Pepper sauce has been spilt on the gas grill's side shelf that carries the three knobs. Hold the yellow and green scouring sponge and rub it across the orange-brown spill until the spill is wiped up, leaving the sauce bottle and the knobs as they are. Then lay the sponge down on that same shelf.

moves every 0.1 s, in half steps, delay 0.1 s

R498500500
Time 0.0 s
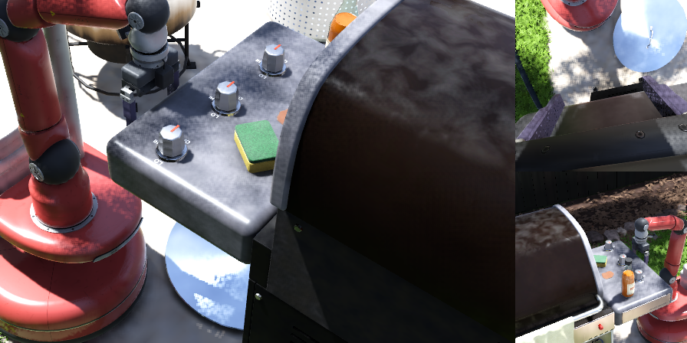C547 R466733514500600500559500581110e395707551

R498494500
R498482500e500482500
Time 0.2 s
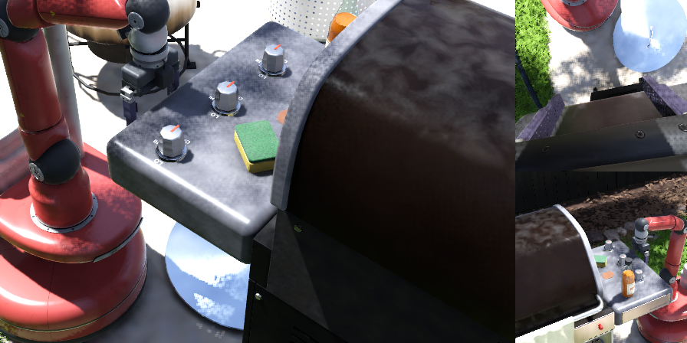C547 R466733514500600500559500581110e395707551

R499466498e500464500
R499454498e500456500
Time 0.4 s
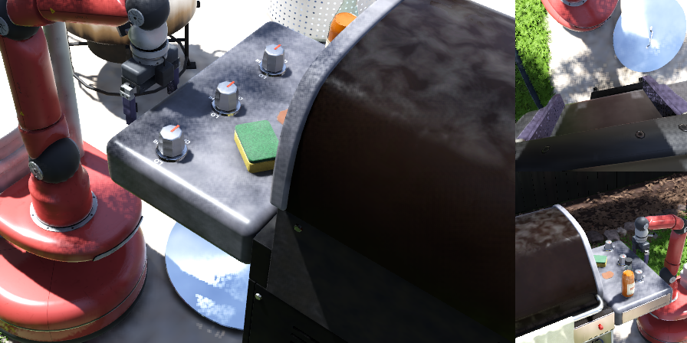C547 R466729514500600500559500581110e395703551

R498446500e505458497
R498450500e502460499
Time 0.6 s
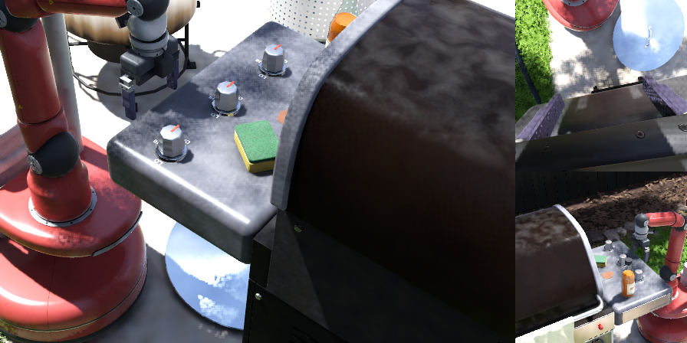C547 R466723514500600500559500581110e395699551

R499456498e500460498
R499460498e500460500
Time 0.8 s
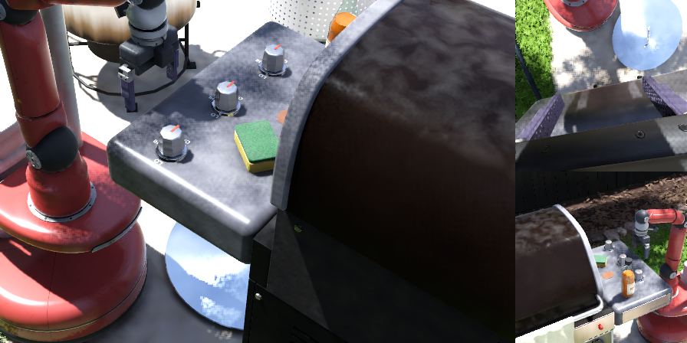C547 R466719513500600500559500581110e395694551

R500462500e500460500
R500462500e500460502
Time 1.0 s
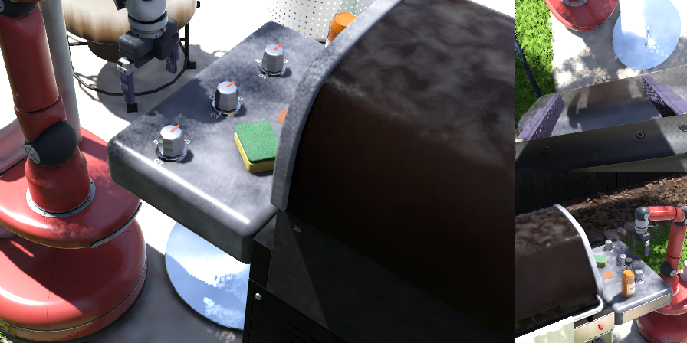C547 R466714514500600500559500581110e395690551

R498468500e497460503
Re495470503
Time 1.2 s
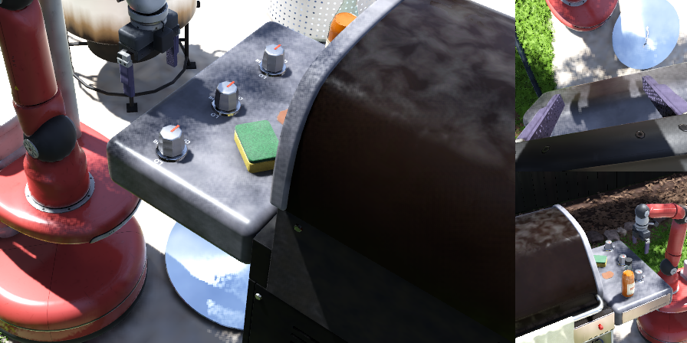C547 R466711514500600500559500581110e395686551

R498496500
hold
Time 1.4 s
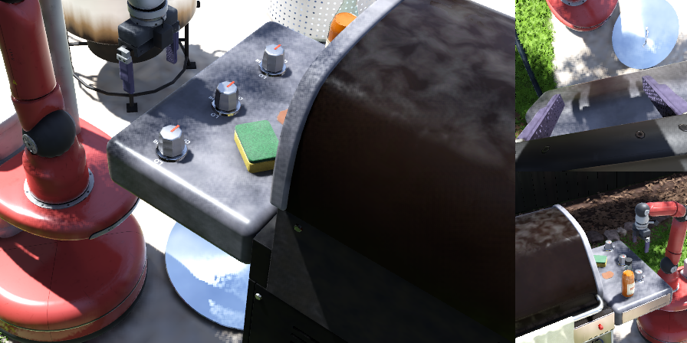C547 R466710514500600500559500581110e394684551

hold
hold
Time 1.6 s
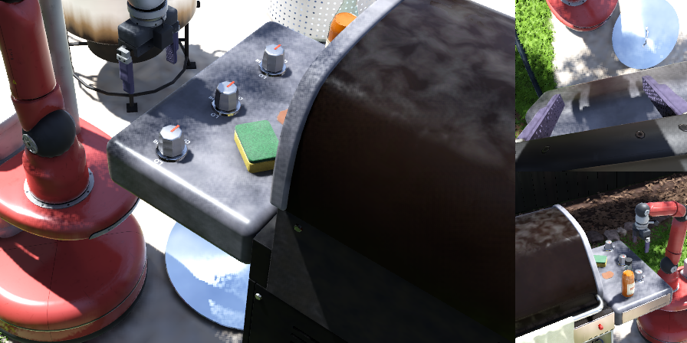C547 R466710514500600500559500581110e394684551

R511488488497506497500
R525478479493512494500
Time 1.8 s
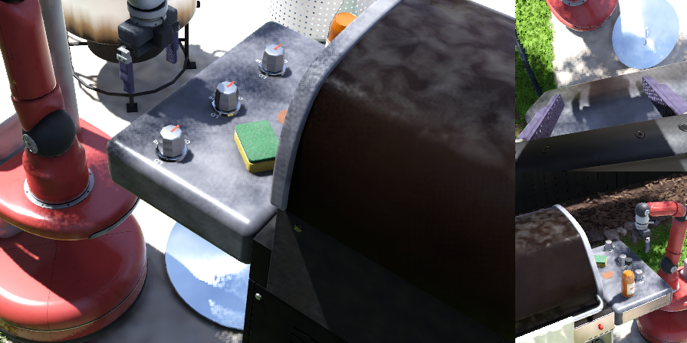C547 R467709513501600499560501580110e395684551

R541468467490518491500
R551458459486522489500
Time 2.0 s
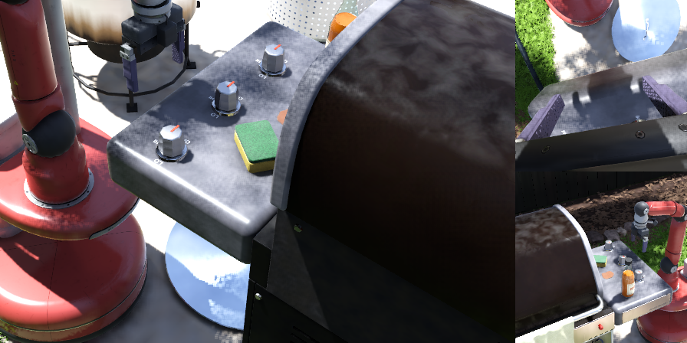C547 R471706510503600495565502576110e399684548

R558452454484526488500
R561452453482526488500
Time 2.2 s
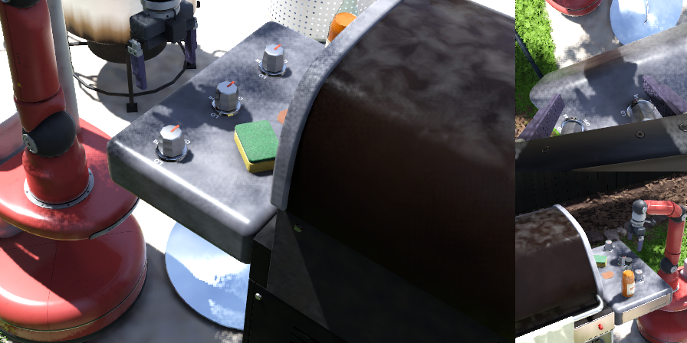C547 R477701505507599489572503569110e404683544

R563454451482526488500
R563456449483528486500
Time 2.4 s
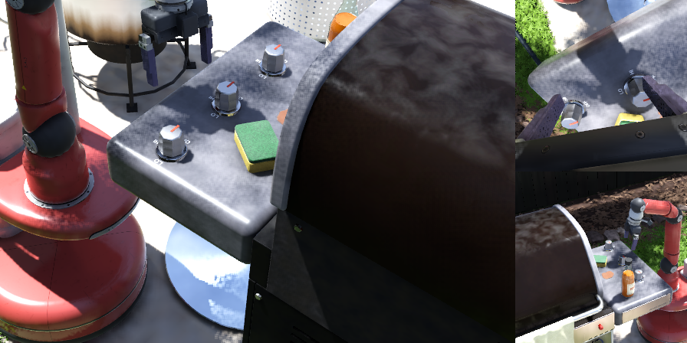C547 R484696500509598481579504561110e410684540

R566466448483528486500
R571476445482526488500
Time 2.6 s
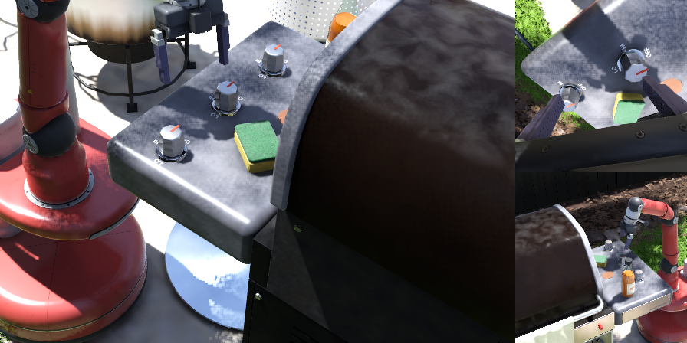C547 R492692494512596474585503552110e417685535

R576494442482524488500
R576512442484524488500
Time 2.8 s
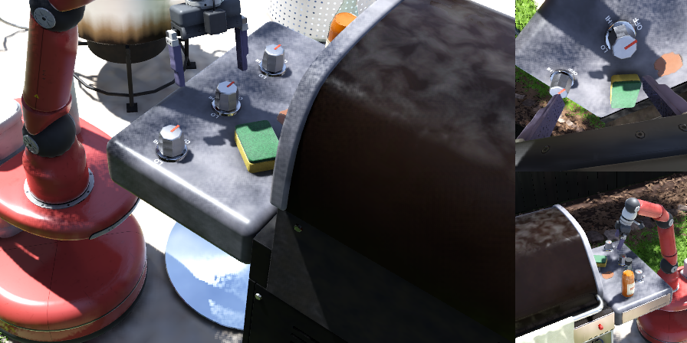C547 R500691488513594467590503544110e425687531

R569526444486520490500
R561534451488516491500
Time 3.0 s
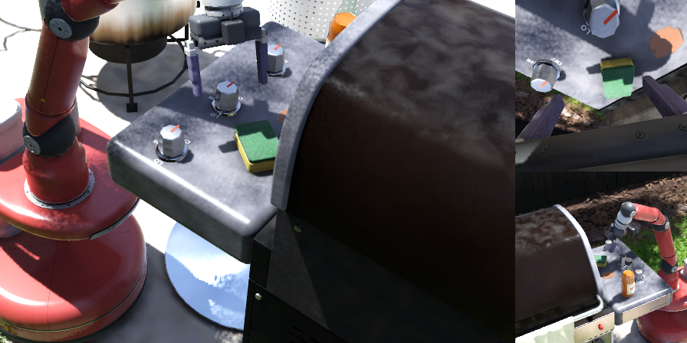C547 R508694482514591462593502537110e431689528

R546530464491510494500
R530520476495506497500
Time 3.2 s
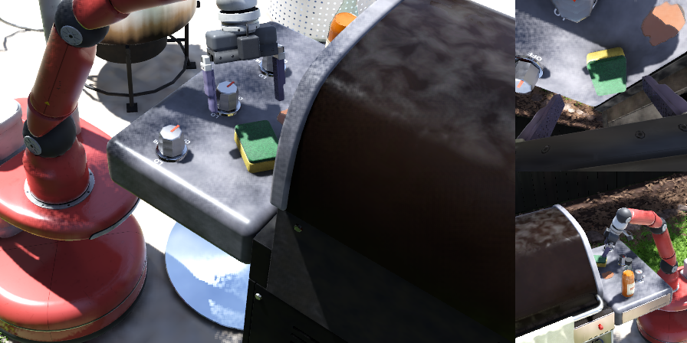C547 R513698478514590458595501533110e435690526

R513508489
R503502497
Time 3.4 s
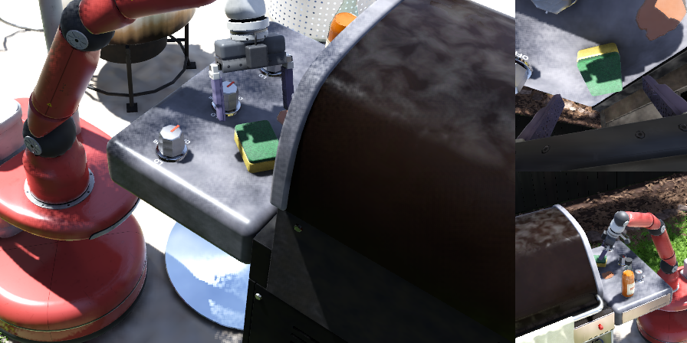C547 R516699476514589457595501531110e436691525

hold
R498498500
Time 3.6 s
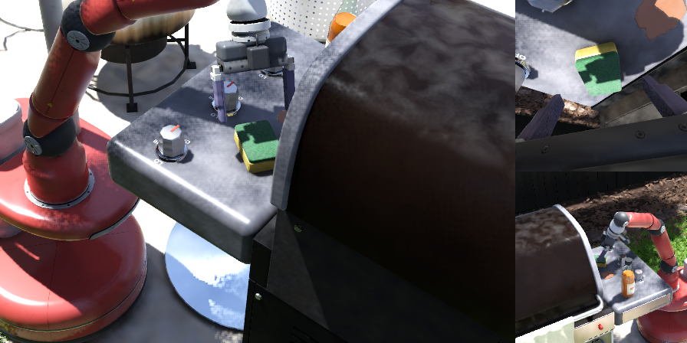C547 R516699476514589457595500531110e436691526

R499500498
R499514494
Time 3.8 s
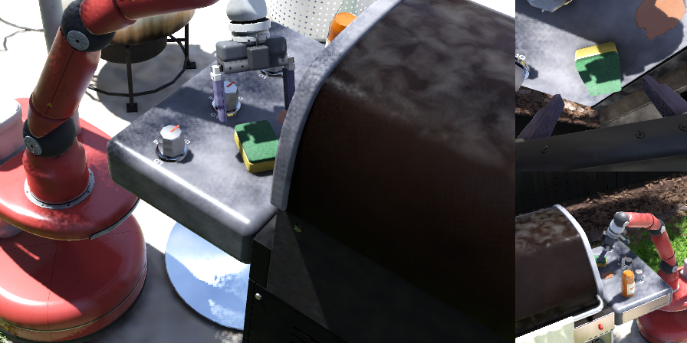C547 R516699476514589457595500531110e436691525

R500528490
R501532488
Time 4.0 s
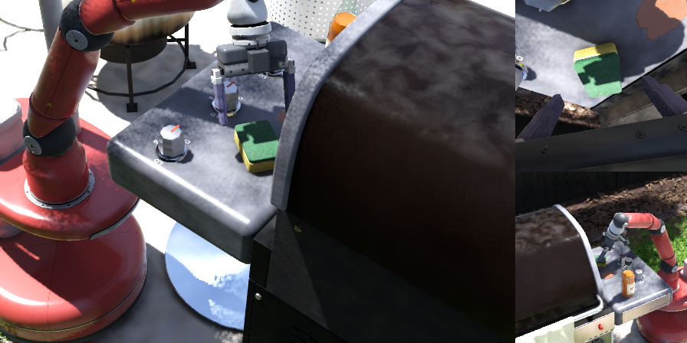C547 R516702475514589457595500532110e435691526

R503532486
R503532486
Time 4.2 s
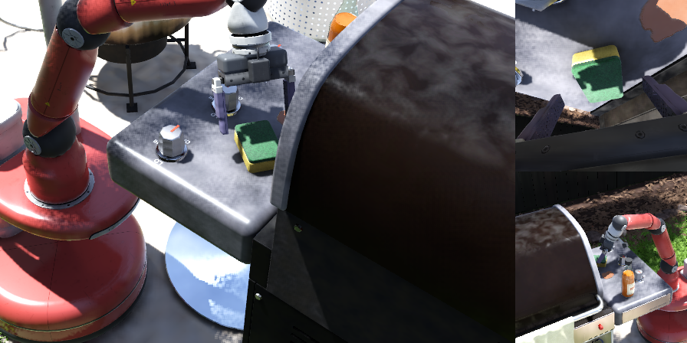C547 R517706474514589457595500531110e434690526

R503530486
R501526486
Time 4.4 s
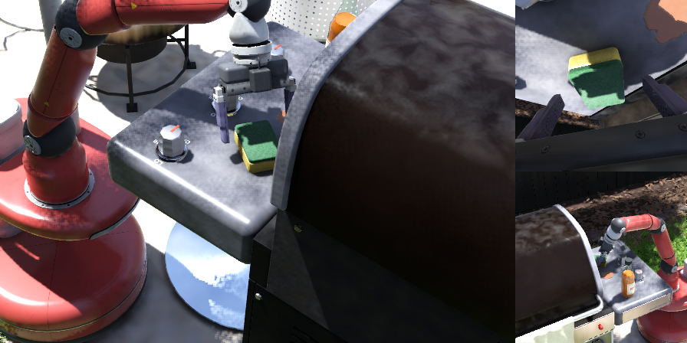C547 R517710472514589457595500531110e433690526

R501522488
R497512493
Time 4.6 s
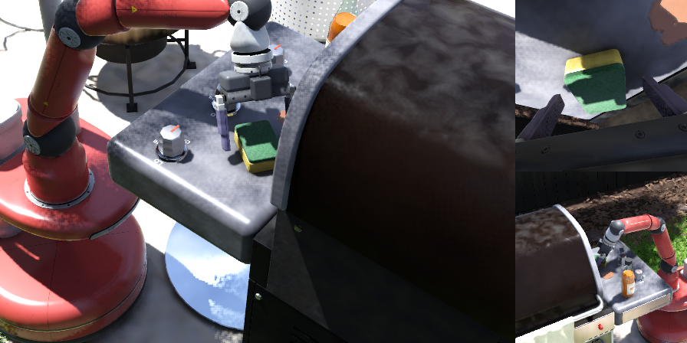C547 R518712471514589457595500532110e433690525

hold
hold
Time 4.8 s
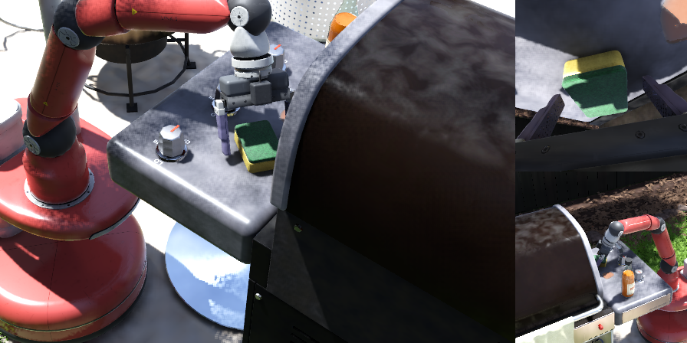C547 R518713471514589457595500532110e433690525

R498498500500502498460
R498498500500502498460
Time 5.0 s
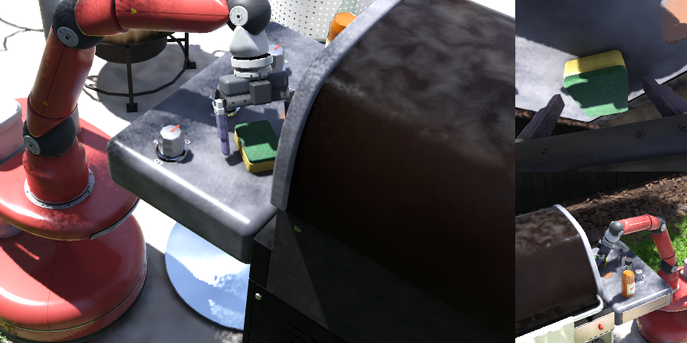C547 R518713471514589457595500531103e432690525

R498498500500500500460
R498498500500500500464
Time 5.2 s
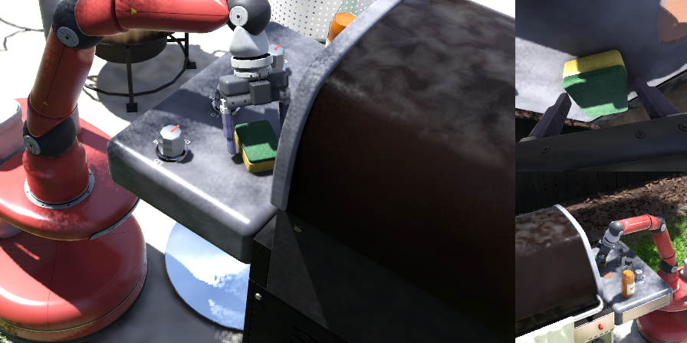C547 R518713471514589457595500531074e433690525

hold
hold
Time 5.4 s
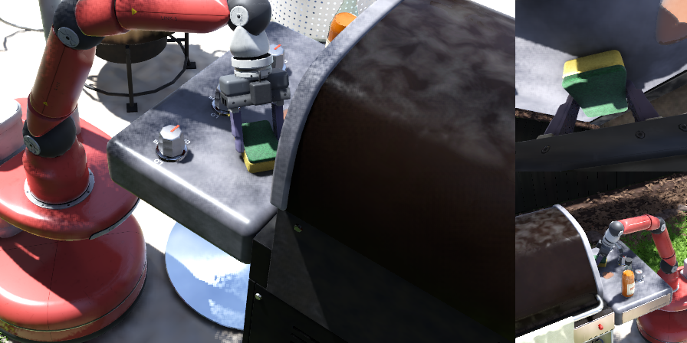C547 R518713471514589457595500531055e433690525

hold
hold
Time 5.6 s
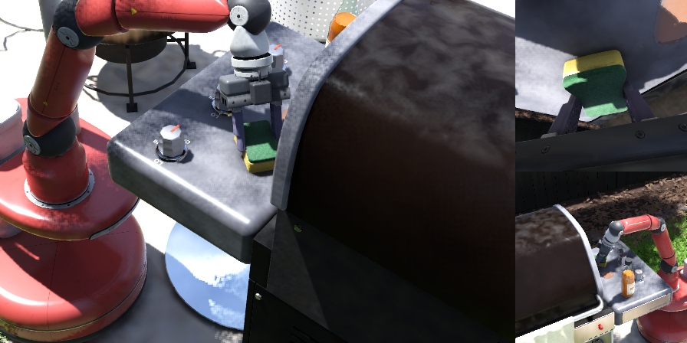C547 R518713471514589457595500531054e433690525

hold
hold
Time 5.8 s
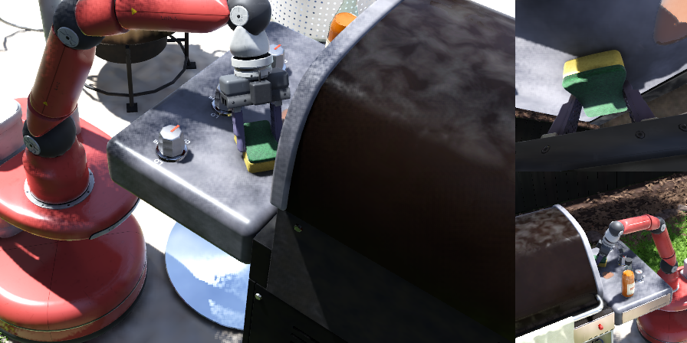C547 R518713471514589457595500531054e433690525

R496498499
hold
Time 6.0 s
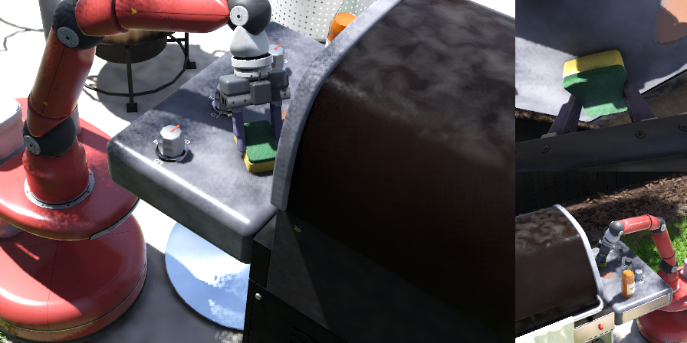C547 R518713471514589457595500531054e433690525

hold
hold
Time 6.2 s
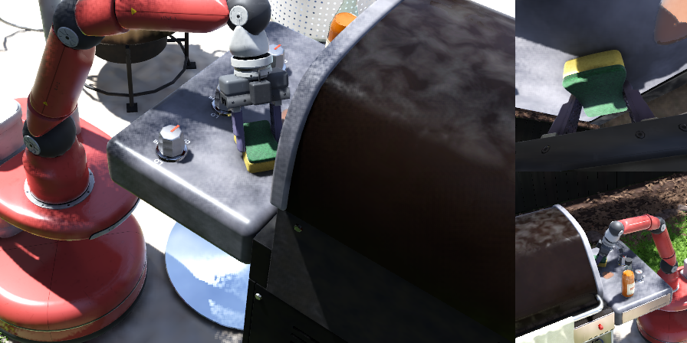C547 R518713471514589457595500531054e433690525

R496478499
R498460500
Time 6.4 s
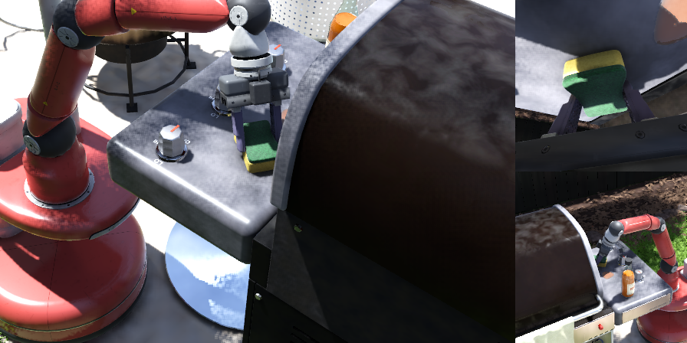C547 R517711470514589457595500531054e433690525

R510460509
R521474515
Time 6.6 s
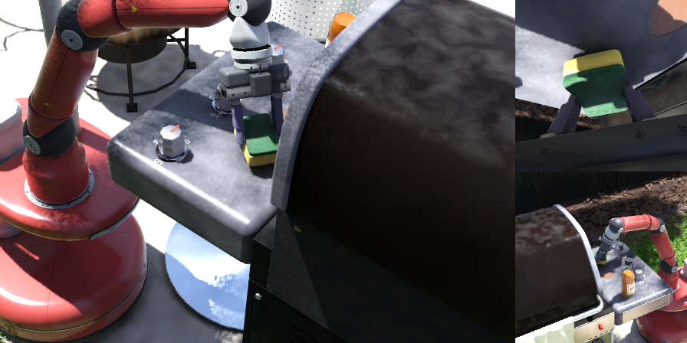C547 R518707471514589457595500531060e436691524

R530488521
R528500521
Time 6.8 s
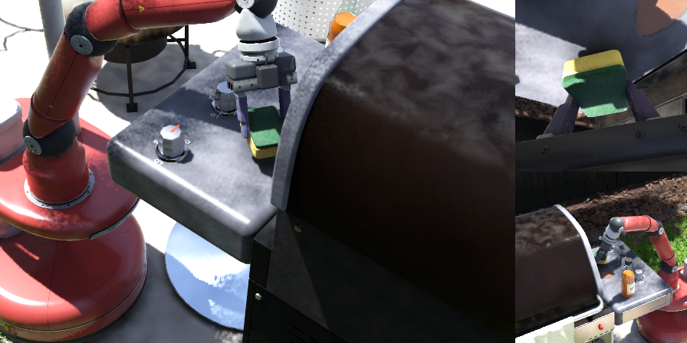C547 R522705473514589457595500531063e440693524

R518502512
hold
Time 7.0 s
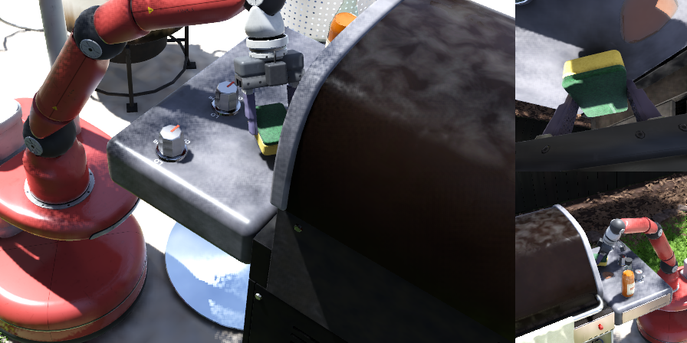C547 R524706475514589457595500531064e442694524

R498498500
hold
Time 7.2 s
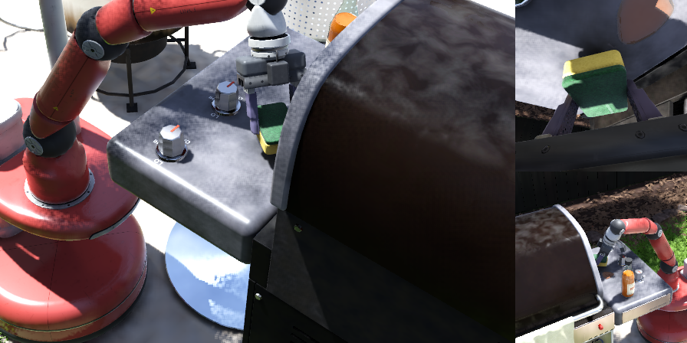C547 R524706475514589457595500531064e443694524

R498502500
R496516499
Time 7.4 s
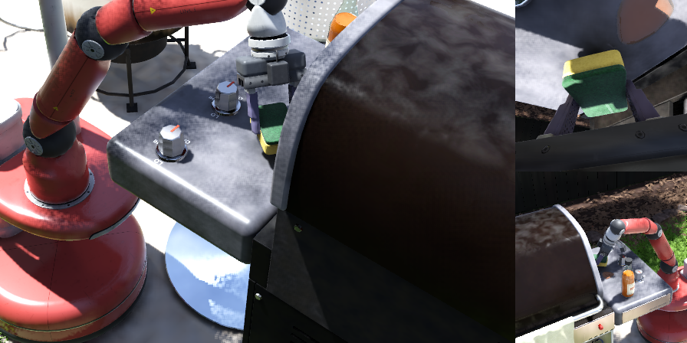C547 R524706475514589457595500531054e442694524

R496530501
R499532504
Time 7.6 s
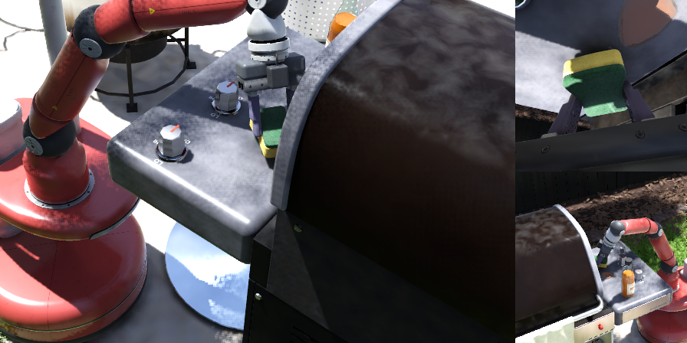C547 R524709475514589457595500531054e440693524

R504530509
R517518525
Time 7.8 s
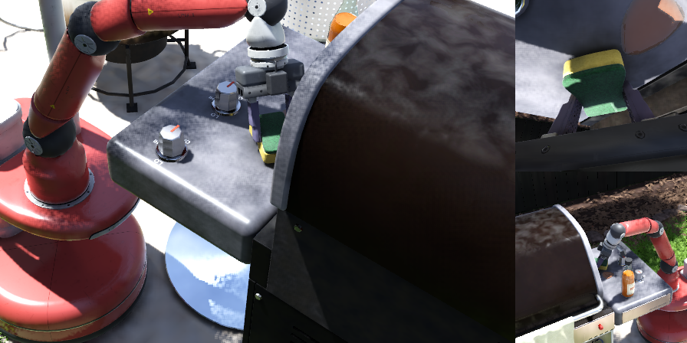C547 R525713476514589457595500531054e439692525

R529504542
R542502557
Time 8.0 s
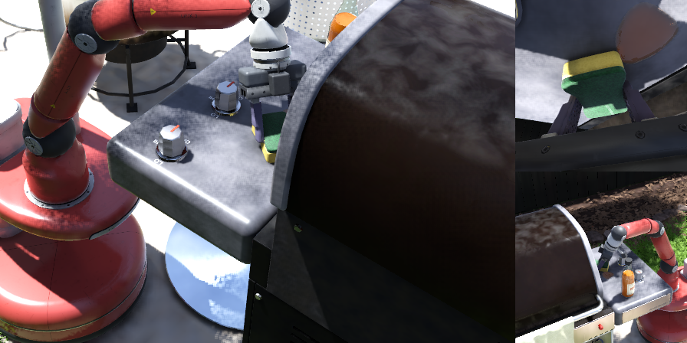C547 R528713480514589457595500531054e441693526

R544502564
R544502566
